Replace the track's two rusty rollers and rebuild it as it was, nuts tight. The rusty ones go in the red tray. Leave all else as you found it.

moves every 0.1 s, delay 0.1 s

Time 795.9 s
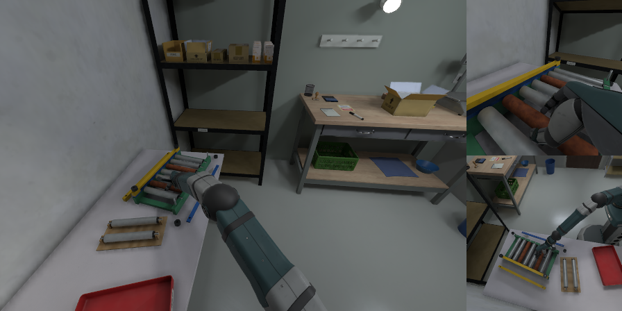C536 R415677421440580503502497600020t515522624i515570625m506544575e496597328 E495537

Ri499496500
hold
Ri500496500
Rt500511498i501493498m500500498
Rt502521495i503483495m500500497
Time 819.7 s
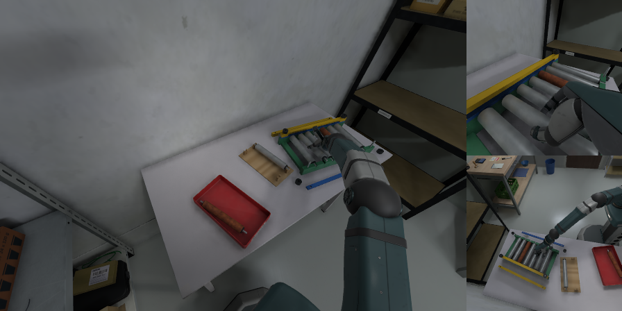C549 R606669416463584540583510556015t515526624i515567625m507545562e580592297 E548549

R499502503504500499500
R499503500505500499500
R500503499505500498500
R500504498505500498500
R500504498505500498500
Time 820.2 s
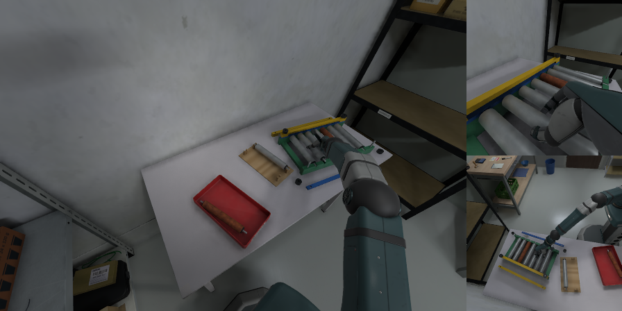C549 R606671417464581546582504557015t515526624i515567625m507545562e579592297 E548549

R500503499505500498500
R500502499504500499500
R500502499t502516496i503484496
R500500499501500500500t501506499i501494499
Rt500499500i500501500
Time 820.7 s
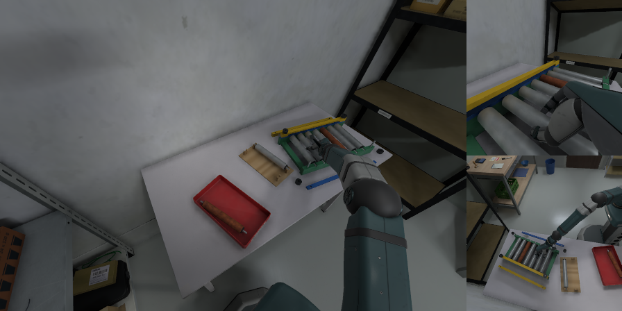C549 R606673417466579552582498557016t515526624i515567625m507545562e579592297 E548549

Rt500498500i500502500
Ri500501500
hold
hold
hold
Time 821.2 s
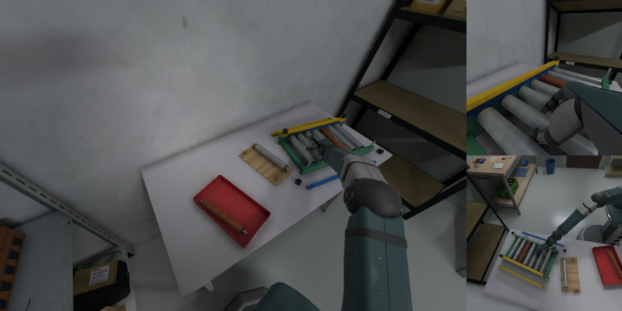C549 R606673417466578552582498557019t515523624i515570625m507545562e579592297 E548549

R500497500
R500492500i499500499
R500485500
R500480500m500499503
R500476500i501501501m500498507
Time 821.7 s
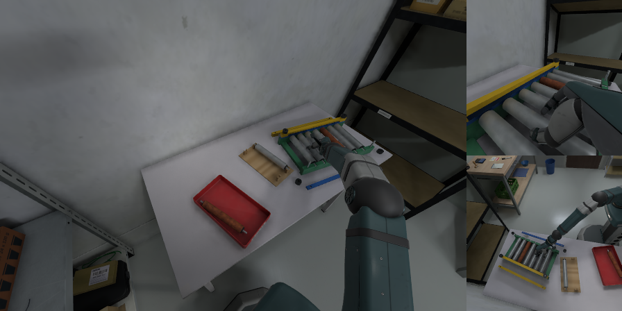C549 R606670417466578552582498557019t515523624i515569625m507545562e579590297 E548549

R500476500m500498507
R500481500m499500506
R500488500m499501505
R500494500m500501504
hold
